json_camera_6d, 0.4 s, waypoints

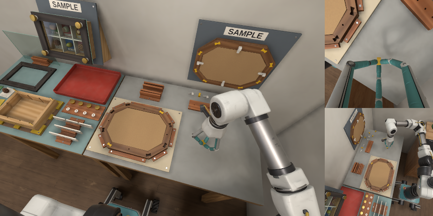R 183 155 689, 0 55 84, 100 8 -5, 5, tips 0 -9 198, 8 5 199, -7 4 198. Base. Camera 1583, 1 -55 -84
{"arm": {"position": [0.183, 0.155, 0.689], "rotation": [0.096, -0.834, 0.544, 0.995, 0.080, -0.053], "gripper": 0.005, "thumb": [0.000, -0.009, 0.198], "index": [0.008, 0.005, 0.199], "middle": [-0.007, 0.004, 0.198]}, "base": [0.000, 0.000, 0.000]}

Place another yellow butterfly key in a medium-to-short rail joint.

{"arm": {"position": [0.039, 0.139, 0.698], "rotation": [0.189, -0.819, 0.542, 0.982, 0.162, -0.096], "gripper": 0.000, "thumb": [0.000, -0.003, 0.196], "index": [-0.001, -0.002, 0.195], "middle": [0.001, 0.000, 0.195]}, "base": [0.000, 0.000, 0.000]}
